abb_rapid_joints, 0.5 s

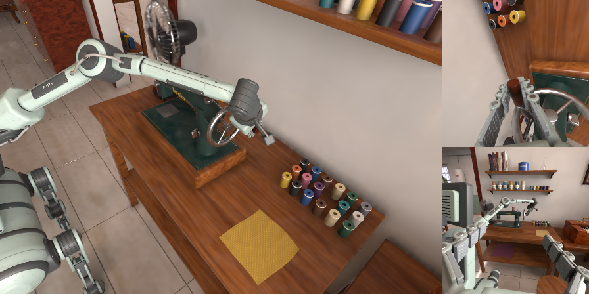R joints 66 39 -9 105 -48 80 -7, 422 -106 428, -12 99 -7, 97 10 -20, 116. L joints -41 134 5 45 -75 87 -21, 484 767 203, -27 55 -79, -1 -82 -57, 19. Torso joints 231. Camera 848 309 682, -53 48 -70, 64 77 5
T_ROB_R: MoveAbsJ [65.9,38.9,-9.0,105.1,-47.8,79.6,-7.3], vmax, fine, tool0;
T_ROB_R: g_MoveTo 116.0;
T_ROB_L: MoveAbsJ [-41.2,134.1,5.4,45.2,-74.8,86.8,-20.6], vmax, fine, tool0;
T_ROB_L: g_MoveTo 19.2;
Set_torso [231.4];

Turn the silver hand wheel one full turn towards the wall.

T_ROB_L: MoveAbsJ [-41.4,132.8,5.4,49.0,-75.9,84.9,-17.3], vmax, fine, tool0;
T_ROB_L: g_MoveTo 14.8;
